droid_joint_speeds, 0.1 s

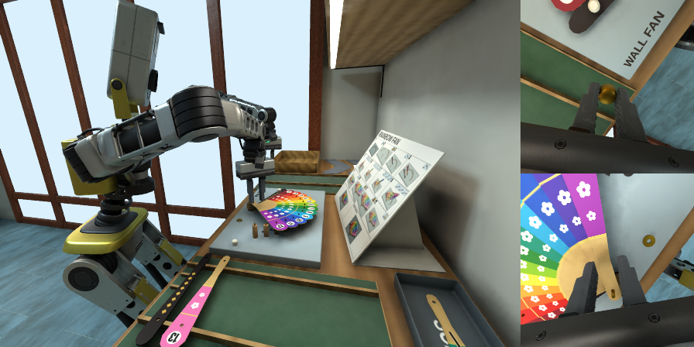R joints 110 26 -109 103 -74 77 -37, 416 -72 906, 0 0 -100, -94 -33 0, 24. L joints 123 36 -126 92 116 -75 131, 482 199 938, 0 0 -100, -100 6 0, 20. Torso joints 332. Base. Camera 389 -778 1186, 6 96 -27, 100 -7 -4

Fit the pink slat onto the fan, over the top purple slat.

[0.21, 0.70, -0.06, 0.58, -0.01, 0.09, 0.34, 0.78, 0.00, 0.01, 0.00, 0.00, 0.00, 0.00, -0.01, 1.00, 0.000, 0.000, 0.000, 0.00]
